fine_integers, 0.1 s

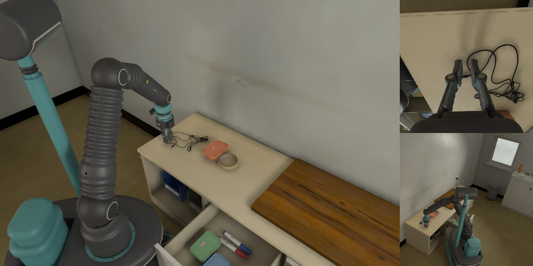R 248 482 426, 0 0 -100, 71 71 0, 14. Camera 399 -596 1282, 0 79 -61, 100 -4 -4
24794,48232,42580,-12004,-29030,-67,1444

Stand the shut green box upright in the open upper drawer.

24796,48246,41456,-12016,-29034,-60,1444
